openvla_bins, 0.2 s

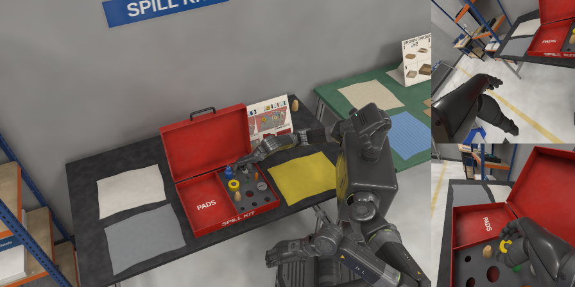R 123 166 1697, -12 92 38, -94 -23 25, 29, tips 15 26 123, 23 70 125, 6 71 124, -10 40 65, -21 39 58. L 242 395 1205, 5 70 71, 98 10 -17, 96, tips 15 12 123, 21 -106 124, 4 -106 125, -13 -107 122, -28 -104 102. Base. Camera 1484, -5 -70 -71

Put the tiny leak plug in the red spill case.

144 106 139 131 125 123 93 129 128 128 128 128 128 128 129 128 128 128 128 128 128 128 128 128 128 128 128 128 255 128 128 128 128 128 128 128 128 128 128 128 128 128 128 128 128 128 128
